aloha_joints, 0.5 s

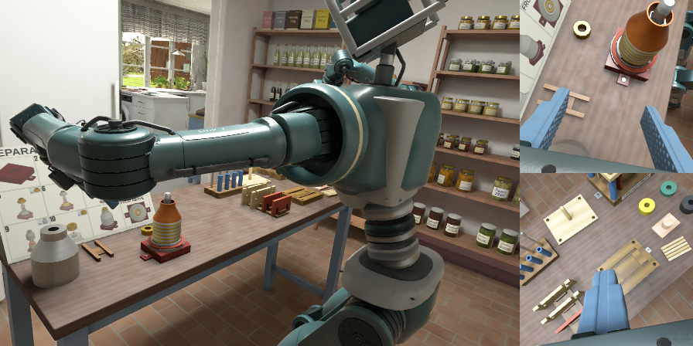R joints 133 75 -99 131 -96 103 79, 387 -345 366, 50 -28 -82, -49 -87 0, 0. L joints 66 77 -66 81 -60 84 -83, 447 409 172, 5 -58 -82, -99 -10 1, 71. Torso joints 351. Base. Camera -257 727 470, 61 -74 -28, -75 -65 10
[1.149, 1.336, -1.156, 1.412, -1.054, 1.475, -1.440, 0.64, 2.314, 1.314, -1.727, 2.290, -1.673, 1.793, 1.384, 0.00, 0.351, 0.000, 0.000, 0.000]

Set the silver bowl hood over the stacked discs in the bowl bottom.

[1.116, 1.294, -1.144, 1.088, -1.066, 1.466, -1.525, 0.64, 2.315, 1.314, -1.727, 2.291, -1.673, 1.794, 1.384, 0.03, 0.351, 0.000, 0.000, 0.000]
